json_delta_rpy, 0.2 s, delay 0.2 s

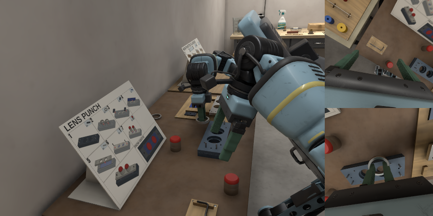R 432 -201 78, -9 2 -100, -34 -94 1, 22. L 449 255 245, 34 -1 -94, -1 -100 1, 110. Base. Camera 554 758 556, 4 -92 -40, -100 -2 -7

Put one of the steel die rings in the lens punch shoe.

{"right": {"position": {"x": -11.7, "y": 32.6, "z": -11.1}, "rotation": {"roll": 0.3, "pitch": 0.4, "yaw": 0.0}, "grip": 0.22}}
